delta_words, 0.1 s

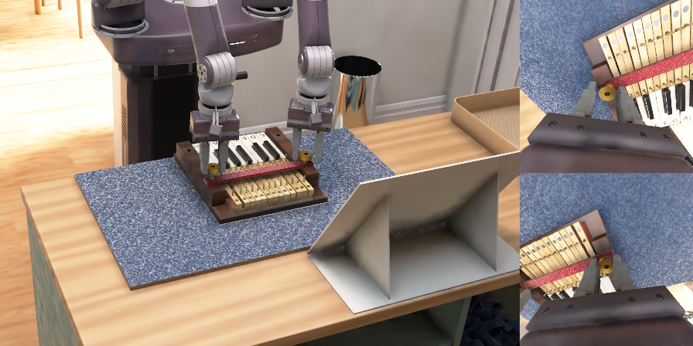R -38 956 1560, 0 100 0, -97 0 -23, 27. L 165 969 1653, 0 100 0, -99 0 15, 38. Base. Camera 1919, 3 53 85, 100 -6 0

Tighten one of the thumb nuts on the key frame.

R down 2 away 1 tipaway 0 close 27 L right 0 B500500500
